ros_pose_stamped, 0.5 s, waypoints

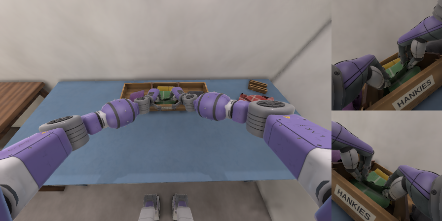R 629 -42 46, 34 25 -91, 90 21 39, 0, tips 16 43 123, 21 55 126, 4 52 123, -13 49 122. L 619 43 46, 36 -23 -91, -91 13 -39, 0, tips 13 -39 125, 21 -50 125, 4 -49 126, -12 -47 122. Base. Head 0 54. Camera 122 0 600, 59 0 -81, 0 -100 0
right_pose: {position: {x: 0.6294, y: -0.0418, z: 0.0456}, orientation: {x: 0.594, y: 0.775, z: 0.207, w: 0.057}}
right_gripper: {position: 0.0000}
right_thumb: {thumb_x: 0.0161, thumb_y: 0.0429, thumb_z: 0.1228}
right_index: {index_x: 0.0211, index_y: 0.0548, index_z: 0.1258}
right_middle: {middle_x: 0.0038, middle_y: 0.0524, middle_z: 0.1235}
right_ring: {ring_x: -0.0125, ring_y: 0.0490, ring_z: 0.1217}
left_pose: {position: {x: 0.6188, y: 0.0431, z: 0.0457}, orientation: {x: -0.627, y: 0.748, z: -0.208, w: 0.064}}
left_gripper: {position: 0.0000}
left_thumb: {thumb_x: 0.0131, thumb_y: -0.0392, thumb_z: 0.1249}
left_index: {index_x: 0.0206, index_y: -0.0495, index_z: 0.1253}
left_middle: {middle_x: 0.0042, middle_y: -0.0494, middle_z: 0.1265}
left_ring: {ring_x: -0.0124, ring_y: -0.0471, ring_z: 0.1219}
base: {forward: 0.0000, left: 0.0000, turn_left: 0.000}
head: {pan: -0.001, tilt: 0.943}

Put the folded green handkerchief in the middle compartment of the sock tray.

right_pose: {position: {x: 0.6297, y: -0.0423, z: 0.0486}, orientation: {x: 0.598, y: 0.778, z: 0.188, w: 0.033}}
right_gripper: {position: 0.0124}
right_thumb: {thumb_x: 0.0154, thumb_y: 0.0336, thumb_z: 0.1247}
right_index: {index_x: 0.0210, index_y: 0.0598, index_z: 0.1252}
right_middle: {middle_x: 0.0037, middle_y: 0.0593, middle_z: 0.1250}
right_ring: {ring_x: -0.0125, ring_y: 0.0595, ring_z: 0.1216}
left_pose: {position: {x: 0.6185, y: 0.0449, z: 0.0488}, orientation: {x: -0.634, y: 0.749, z: -0.186, w: 0.040}}
left_gripper: {position: 0.0067}
left_thumb: {thumb_x: 0.0155, thumb_y: -0.0384, thumb_z: 0.1244}
left_index: {index_x: 0.0213, index_y: -0.0619, index_z: 0.1264}
left_middle: {middle_x: 0.0041, middle_y: -0.0561, middle_z: 0.1253}
left_ring: {ring_x: -0.0124, ring_y: -0.0560, ring_z: 0.1218}
base: {forward: -0.0001, left: 0.0000, turn_left: 0.000}
head: {pan: -0.002, tilt: 0.942}
